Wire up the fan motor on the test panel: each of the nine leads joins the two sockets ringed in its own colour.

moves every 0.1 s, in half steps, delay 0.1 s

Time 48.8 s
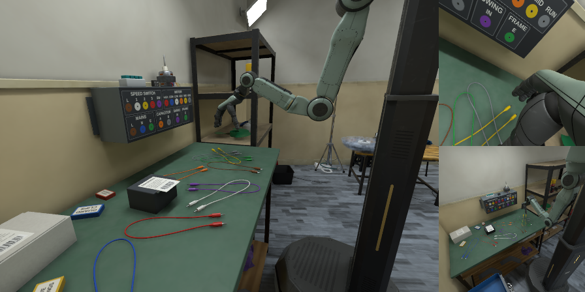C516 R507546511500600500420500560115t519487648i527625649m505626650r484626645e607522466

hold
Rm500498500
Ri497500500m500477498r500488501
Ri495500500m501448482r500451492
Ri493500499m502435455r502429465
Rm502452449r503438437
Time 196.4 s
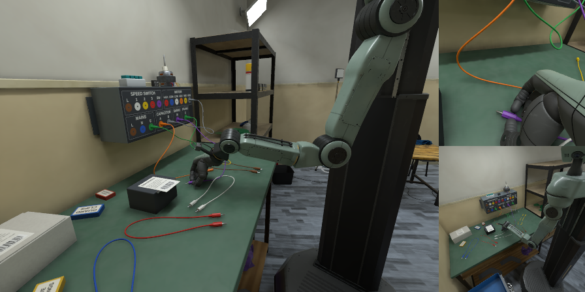C516 R469592433459590485466500594003t522540629i524572631m508552589r487549580e592552409

Rt500502500i501495500
Rt500503500i501495500
Rt500499500i500499499
Rt500501498i500498497m500500498r500500498
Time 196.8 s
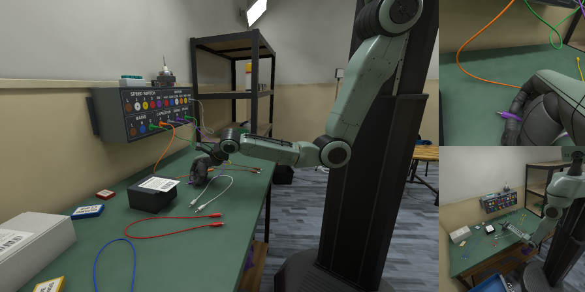C516 R469592433459590485466500594000t522542629i525568632m508552589r487549580e592552409

Rt500504497i500496496m500500496r500500496
hold
Rt500503499i500497499m500500496r500500496
Rt500501500i500499500m500500496r500500497
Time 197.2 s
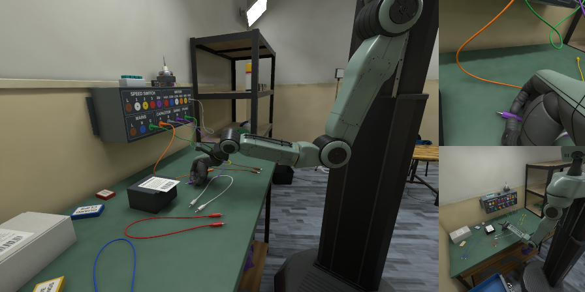C516 R469592433459590485466500594000t522542628i525568629m508552585r487549576e592552409

Rm500500496r500500497
Rr500501497
Rt500502500i500498500m500501498
R500496500t501503499i501497499
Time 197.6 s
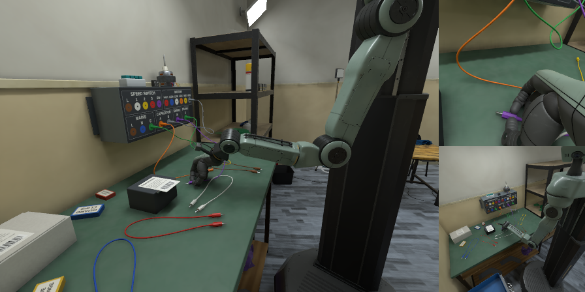C516 R469592433459590485466500594000t522542628i525568630m508552581r487549572e592552409

R500478500t501504499i501496499m500501498r500501498
R499454502i501496498m500501497r500501497
R499428502t501505498m500500497
R499412502502502501500i500496498m500500497r500501498
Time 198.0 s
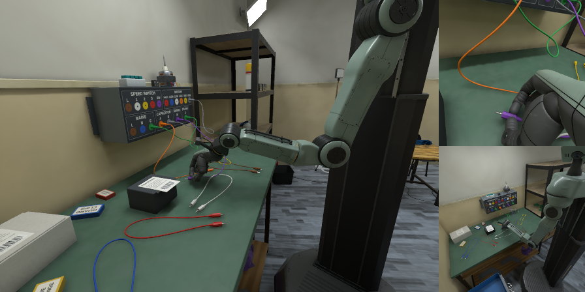C516 R469585433459590485466500594000t522542628i525567631m508554578r487551569e591552409

R501402506503508502500i501495498m500500498
R504400511504514501500t501506498i501494498r500501499
R507402518506522505500t501507497i501493497
R507408523507530508500t501508496i501492496
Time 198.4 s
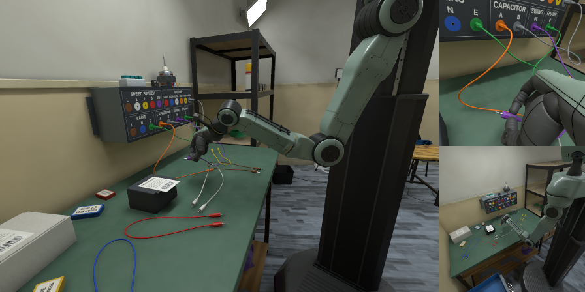C516 R469563436456589491473497596000t522542628i525567631m508554576r486552568e586550409

R503406525507534508500t501509495
R501404526507534508500t501510495i502491495
R498402526508530506500
R497402528509528504500t501511495i502490495
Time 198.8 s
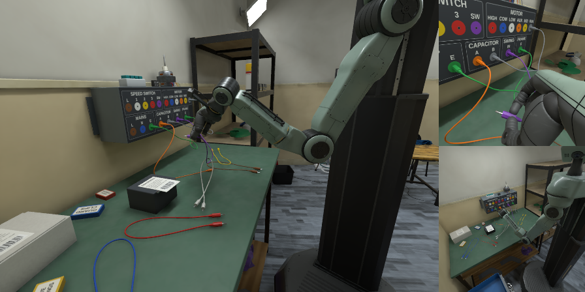C516 R470542442450586507498491600000t522543628i525567631m508554576r486552568e576546408

R502400527510528507500
R508400526511530508500
R509400524511530508500
R505402524508530509500
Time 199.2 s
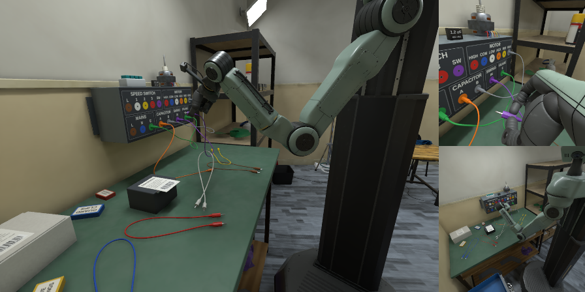C516 R471520449448582524520484597000t522543628i525567631m508554576r486552568e563539406

R484418528502532507500
R457442533496530502500
R434482538490522497500
R421516538486514495500
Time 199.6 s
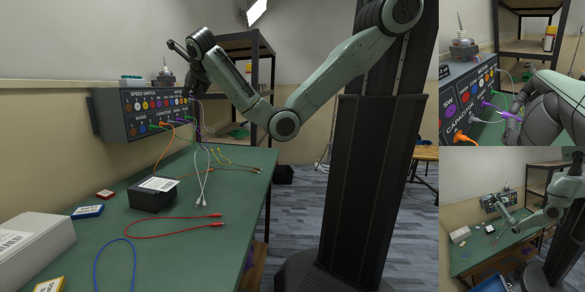C516 R465505455452581535541486590000t522543628i525567631m508554576r486552568e547527407

R426530534486510492500
R435532529486510492500
R443530525489508494500
R451524521492504497500
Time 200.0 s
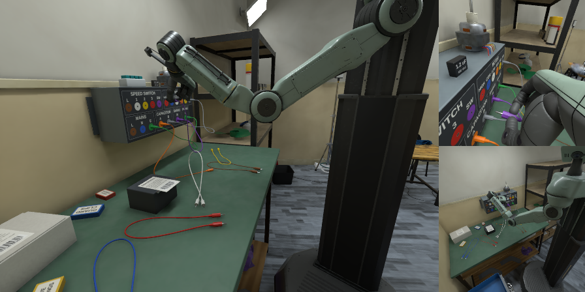C516 R450511462461587530549492587000t522543628i525567631m508554576r486552568e535513412

R463514515497502498500
R482506507
Rt502510495i502491495
R501502498499498502500t501507497i501494497r500500499
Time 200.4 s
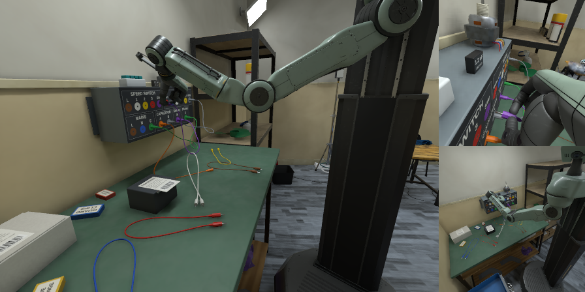C516 R443514465463588529551493586000t522543628i525567631m508554576r486552568e530505414

R501500498t501505498i500495498
hold
R497500500
R489502502
